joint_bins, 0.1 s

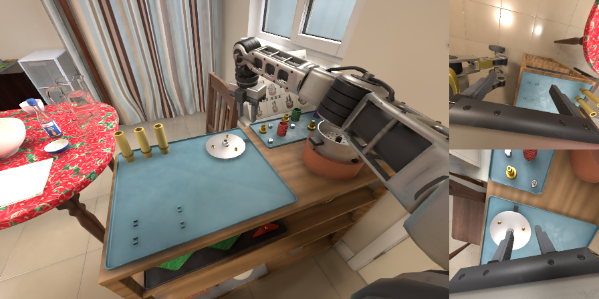R joints 85 30 -74 49 -110 96 -100, 609 -310 162, 6 -12 -99, -89 -46 0, 44. L joints 143 60 -123 124 -61 89 -36, 332 242 273, 0 0 -100, 100 -4 0, 110. Torso joints 378. Base. Head -22 40. Camera 119 -31 480, 71 -28 -65, -37 -93 0

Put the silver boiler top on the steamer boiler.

129 121 126 121 128 122 103 102 128 128 128 128 128 128 128 255 128 128 128 128 128 128
